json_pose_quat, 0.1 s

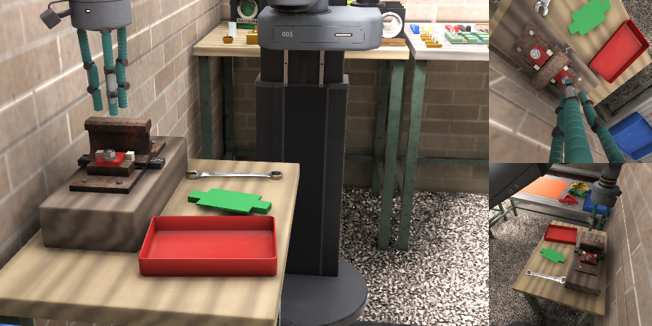R 601 -304 227, -2 1 -100, 4 100 1, 34. Base. Camera 1583 81 521, -92 -14 -37, -14 99 -1
{"arm": {"position": [0.601, -0.304, 0.227], "rotation": [0.008, -0.021, -1.000, -0.003], "gripper": 0.034}, "base": [0.000, 0.000, 0.000]}

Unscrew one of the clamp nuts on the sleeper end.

{"arm": {"position": [0.603, -0.321, 0.222], "rotation": [0.004, -0.097, -0.995, 0.000]}}
